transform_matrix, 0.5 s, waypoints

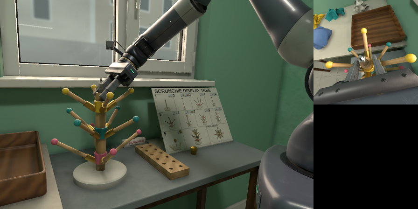R 633 24 269, 27 66 -70, 93 -37 0, 37. Camera 178 498 357, 47 -87 -17, -87 -48 5
matrix: 0.262 0.927 0.267 0.633 0.654 -0.374 0.658 0.024 0.710 0.002 -0.705 0.269; gripper: 0.037

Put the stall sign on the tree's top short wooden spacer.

matrix: 0.262 0.927 0.267 0.633 0.654 -0.374 0.657 0.024 0.710 0.002 -0.705 0.292; gripper: 0.046
